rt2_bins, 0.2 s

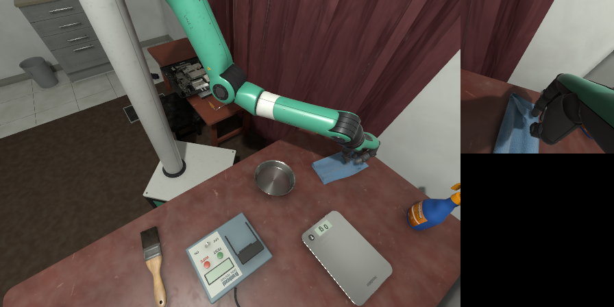R 751 -105 365, 12 4 -99, 92 37 13, 13, tips 21 41 153, 30 75 155, 6 75 154. Camera 391 -625 989, -13 58 -81, 98 21 0

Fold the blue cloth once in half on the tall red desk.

0 119 128 130 131 123 115 228 128 128 128 128 128 128 128 128 128
